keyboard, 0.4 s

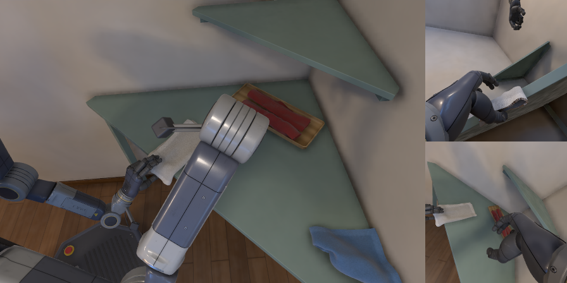R 6 453 328, 0 100 5, 5 -5 100, 42, tips 15 18 124, 24 75 126, 7 76 125, -10 40 66, -22 39 59. L -223 771 461, 73 9 67, -7 100 -6, 65, tips 15 -6 125, 24 -87 126, 6 -87 125, -10 -40 66, -21 -39 59. Base. Camera 776, -4 81 59, 100 5 0

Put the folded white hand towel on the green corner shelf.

L> a3 r7 s4
